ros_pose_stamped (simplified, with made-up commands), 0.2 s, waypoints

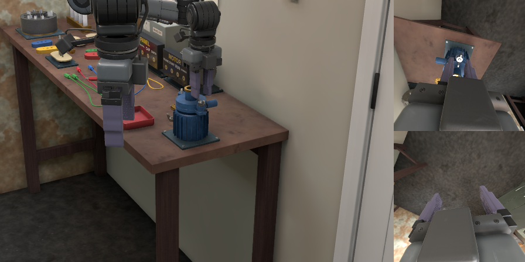R 363 -552 1175, 0 0 -100, 0 -100 0, 94. L 452 111 979, 0 1 -100, -80 -60 0, 28. Base. Camera 557 -1520 1622, -6 90 -42, 100 8 1
right_pose: {position: {x: 0.3629, y: -0.5522, z: 1.1748}, orientation: {x: 1.000, y: 0.000, z: 0.000, w: 0.000}}
right_gripper: {position: 0.0940}
left_pose: {position: {x: 0.4524, y: 0.1115, z: 0.9787}, orientation: {x: -0.894, y: 0.449, z: 0.003, w: 0.003}}
left_gripper: {position: 0.0276}
base: {forward: 0.0000, left: 0.0000, turn_left: 0.000}

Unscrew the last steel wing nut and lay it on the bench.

left_pose: {position: {x: 0.4520, y: 0.1110, z: 0.9786}, orientation: {x: -0.894, y: 0.448, z: -0.001, w: 0.002}}
base: {forward: 0.0001, left: -0.0001, turn_left: 0.000}
